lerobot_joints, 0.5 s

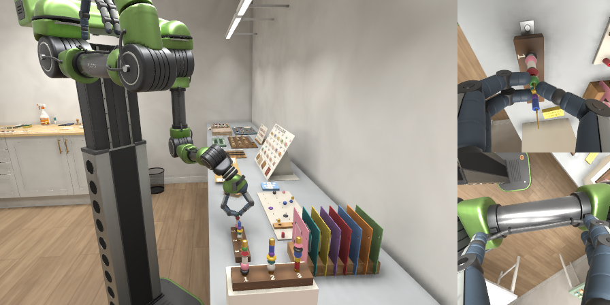R joints -2 78 129 -2 113 1, 267 -211 1560, 0 0 -100, 100 0 0, 126, tips 0 -75 146, 12 74 147, -12 74 147. L joints -22 -9 111 -32 -67 -118, 481 110 950, 19 -13 -97, 84 53 10, 4, tips 0 11 130, 12 -12 132, -12 -8 130. Torso joints 762. Base. Camera 983 -590 1437, -59 76 -27, 79 61 -1
{"right_j1.pos": -2.1, "right_j2.pos": 77.7, "right_j3.pos": 129.0, "right_j4.pos": -1.5, "right_j5.pos": 113.4, "right_j6.pos": 1.0, "right_grip.pos": 100, "right_thumb_x.pos": 0.0, "right_thumb_y.pos": -74.8, "right_thumb_z.pos": 145.6, "right_index_x.pos": 11.5, "right_index_y.pos": 73.6, "right_index_z.pos": 146.7, "right_middle_x.pos": -11.5, "right_middle_y.pos": 73.6, "right_middle_z.pos": 146.7, "left_j1.pos": -22.2, "left_j2.pos": -9.3, "left_j3.pos": 111.1, "left_j4.pos": -32.2, "left_j5.pos": -66.8, "left_j6.pos": -118.0, "left_grip.pos": 3, "left_thumb_x.pos": 0.0, "left_thumb_y.pos": 11.0, "left_thumb_z.pos": 130.0, "left_index_x.pos": 11.5, "left_index_y.pos": -12.0, "left_index_z.pos": 131.6, "left_middle_x.pos": -11.5, "left_middle_y.pos": -8.3, "left_middle_z.pos": 129.9, "t1.pos": 762.0, "forward.pos": 0.0, "left.pos": 0.0, "turn_left.pos": 0.0}

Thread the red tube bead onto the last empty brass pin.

{"right_j1.pos": -2.1, "right_j2.pos": 77.8, "right_j3.pos": 129.1, "right_j4.pos": -1.6, "right_j5.pos": 113.3, "right_j6.pos": 1.0, "right_grip.pos": 100, "right_thumb_x.pos": 0.0, "right_thumb_y.pos": -74.8, "right_thumb_z.pos": 145.6, "right_index_x.pos": 11.5, "right_index_y.pos": 73.6, "right_index_z.pos": 146.8, "right_middle_x.pos": -11.5, "right_middle_y.pos": 73.6, "right_middle_z.pos": 146.8, "left_j1.pos": -22.2, "left_j2.pos": -9.3, "left_j3.pos": 111.0, "left_j4.pos": -32.2, "left_j5.pos": -66.7, "left_j6.pos": -117.9, "left_grip.pos": 14, "left_thumb_x.pos": 0.0, "left_thumb_y.pos": 17.3, "left_thumb_z.pos": 129.5, "left_index_x.pos": 11.5, "left_index_y.pos": -16.6, "left_index_z.pos": 130.5, "left_middle_x.pos": -11.5, "left_middle_y.pos": -16.4, "left_middle_z.pos": 129.9, "t1.pos": 762.0, "forward.pos": 0.0, "left.pos": -0.3, "turn_left.pos": 0.0}
